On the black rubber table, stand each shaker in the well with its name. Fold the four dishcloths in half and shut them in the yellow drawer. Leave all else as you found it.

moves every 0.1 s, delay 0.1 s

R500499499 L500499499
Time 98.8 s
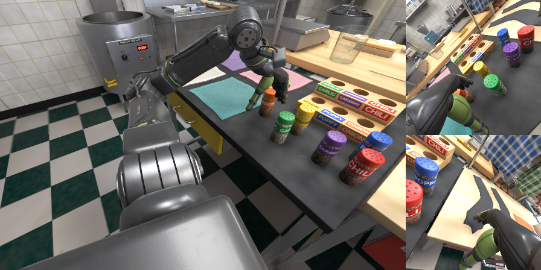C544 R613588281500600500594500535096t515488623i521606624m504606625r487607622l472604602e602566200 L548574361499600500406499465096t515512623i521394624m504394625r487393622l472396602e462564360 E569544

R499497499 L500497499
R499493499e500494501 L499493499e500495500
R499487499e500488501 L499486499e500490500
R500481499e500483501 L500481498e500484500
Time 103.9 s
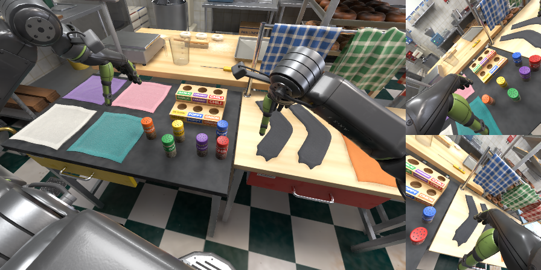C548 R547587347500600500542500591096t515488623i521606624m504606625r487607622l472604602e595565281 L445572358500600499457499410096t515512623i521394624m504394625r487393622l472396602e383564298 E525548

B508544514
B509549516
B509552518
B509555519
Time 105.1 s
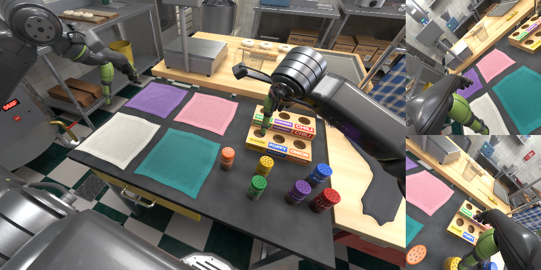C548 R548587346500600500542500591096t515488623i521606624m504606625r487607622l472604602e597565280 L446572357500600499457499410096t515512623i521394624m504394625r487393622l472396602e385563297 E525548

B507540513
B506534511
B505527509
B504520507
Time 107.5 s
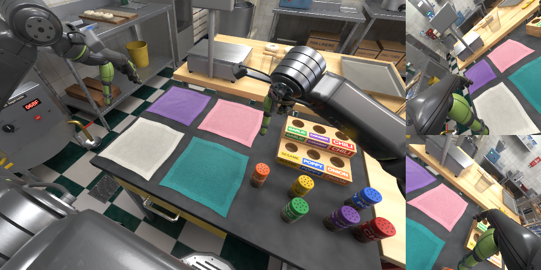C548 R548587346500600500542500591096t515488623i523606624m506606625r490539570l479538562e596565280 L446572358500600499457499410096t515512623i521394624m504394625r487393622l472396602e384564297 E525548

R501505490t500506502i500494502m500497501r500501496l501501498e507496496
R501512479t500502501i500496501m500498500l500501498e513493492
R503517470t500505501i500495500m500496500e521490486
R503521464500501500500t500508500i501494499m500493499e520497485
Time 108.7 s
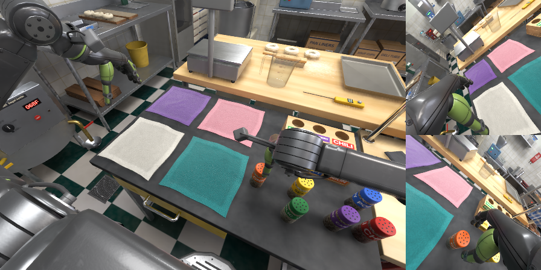C548 R549611323500600500543500590064t515507625i524586625m506586625r490540566l479539559e609568269 L446572358500600499457499410096t515512623i521394624m504394625r487393622l472396602e384563297 E525548

Rt500499500
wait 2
R501499499r500500499
Rl500500499
R502498498
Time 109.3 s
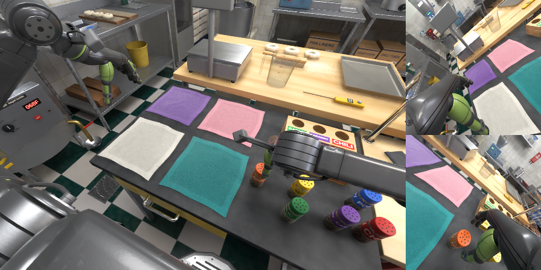C548 R549611323500600500543500590065t515507625i524587625m506587625r490540566l478539560e609568269 L446572358500600499457499410096t515512623i521394624m504394625r487393622l472396602e384563297 E525548

hold
hold
hold
R498505500
R496511501i500499500m500499500
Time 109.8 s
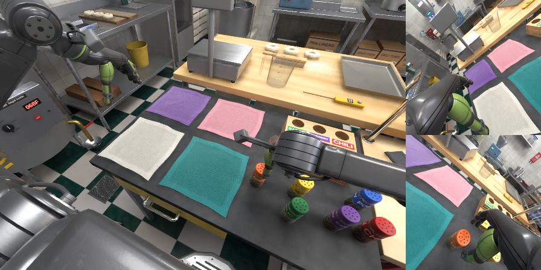C548 R549611323500600500543500590065t515507625i524587625m506587625r490540566l478539559e609568269 L446572358500600499457499410096t515512623i521394624m504394625r487393622l472396602e384563298 E525548

R497515500
R498517500
R499516499t500505500i500497500m500498500
R500514498t500499500i500499500m501500500
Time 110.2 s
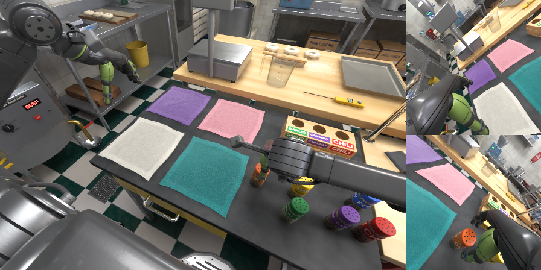C548 R548618324500600500543500590065t515507625i524586625m506586625r490540566l478539559e608572269 L446572358500600499457499410096t515512623i521394624m504394625r487393622l472396602e384563297 E525548

R501512499t500504500i500497500m500497500l501500500
R501510499t500499500i500501500m500500501
R500506498i500501500m500500501
Rm500501500
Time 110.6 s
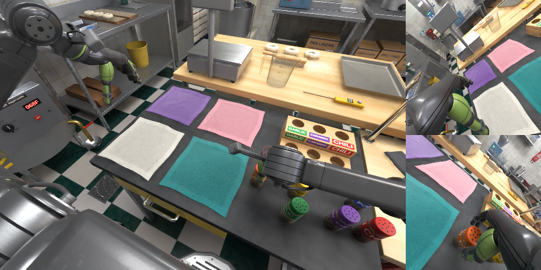C548 R548623324500600500543500590061t515509625i524585625m506585626r490540566l479539559e608574269 L446572358500600499457499410096t515512623i521394624m504394625r487393622l472396602e384563297 E525548

R500499499
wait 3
Rt500504500i500495500m500495500
hold
Rt500504500i500495500m500495500
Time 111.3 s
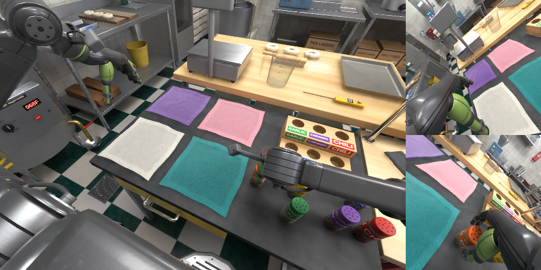C548 R547623324500600500543500590058t515510625i524583625m506583625r490540566l479539559e608574269 L446572358500600499457499410096t515512623i521394624m504394625r487393622l472396602e384563297 E525548

Rt500504500i500495500m500495500
Rt500504500i500495500m500495500
Rt500504500i500495500m500495500
Rt500504500i500495500m500495500
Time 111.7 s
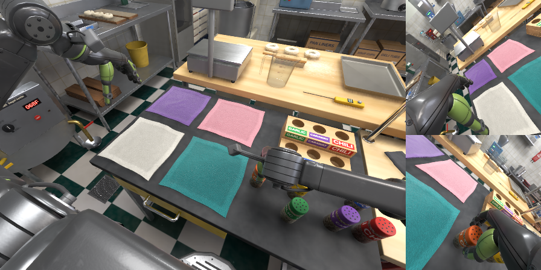C548 R547623324500600500543500590047t515515625i524576625m506576625r490540566l479539559e608574269 L446572358500600499457499410096t515512623i521394624m504394625r487393622l472396602e384563297 E525548

Rt500504500i500495500m500495500
Rt499505500i500495500m500495500
Rt499500500i500499500m500495500
Rt500505499i500498499m500498499
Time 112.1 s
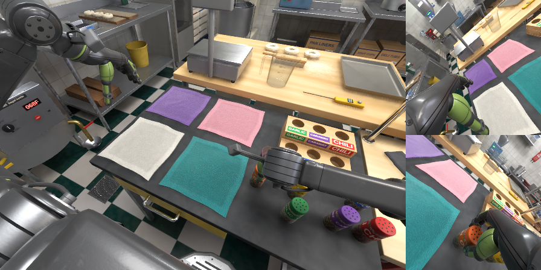C548 R547623324500600500543500590040t515516625i524572626m506571626r490540566l479539559e608574269 L446572358500600499457499410096t515512623i521394624m504394625r487393622l472396602e384563297 E525548

Rt501512498i499495499m500496498r500500498l500500498
Rt502519496i499492498m500494497r500500497
Rt502519496m500492497r500500497l501500497
Ri499491498m500491497r500500497
Rr500500497l501500498
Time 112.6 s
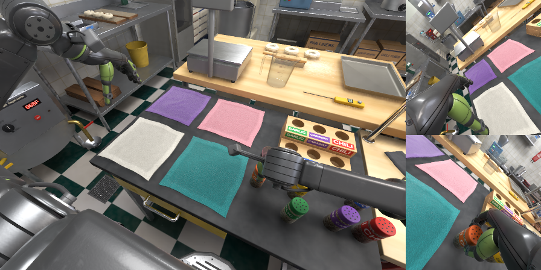C548 R547623324500600500543500590037t516519624i524571625m506571625r490540562l479539556e608574269 L446572358500600499457499410096t515512623i521394624m504394625r487393622l472396602e384563297 E525548

Rr500500497l500500498
Rr500500497l500500498
hold
R501492499r500501498l500501498
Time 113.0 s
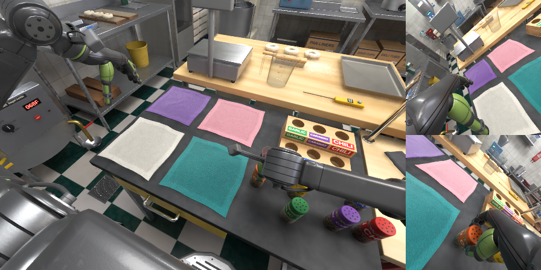C548 R547623324500600500543500590037t516519624i524571625m506571625r490540559l479539554e608574269 L446572358500600499457499410096t515512623i521394624m504394625r487393622l472396602e384563297 E525548

R501481499
R500469499
R500461498t501518496r499501498l500501499
R500457499
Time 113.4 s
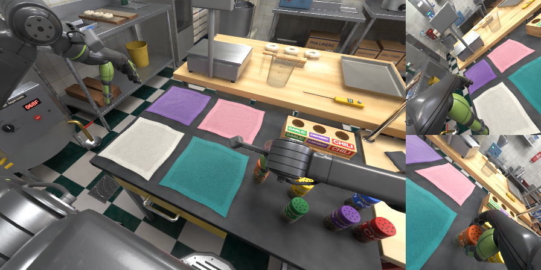C548 R547612324500600500543500590037t516519624i524571625m506571625r490541557l479541552e608568270 L446572358500600499457499410096t515512623i521394624m504394625r487393622l472396602e384563297 E525548

R502457499
R506461500r500502499l500501499e503472501
R514468501e507473495
R524478503e513484487
